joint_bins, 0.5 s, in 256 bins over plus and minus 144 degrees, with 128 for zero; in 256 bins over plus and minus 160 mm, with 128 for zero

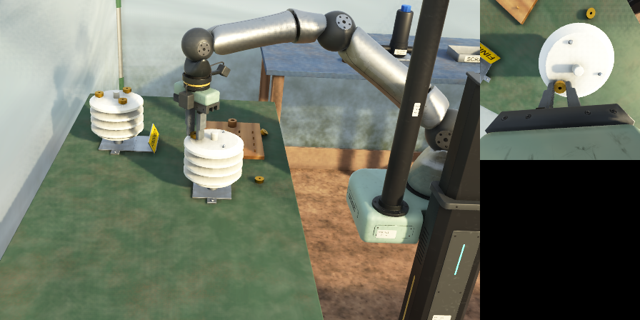R joints -62 54 60 65 -45 83 156, 41 638 163, 0 0 -100, -67 -74 0, 22. Torso joints 494. Base. Camera -1235 608 774, 88 -6 -47, -3 -100 6

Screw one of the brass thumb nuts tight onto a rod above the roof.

128 128 127 128 129 128 130 0 128 128 128 128
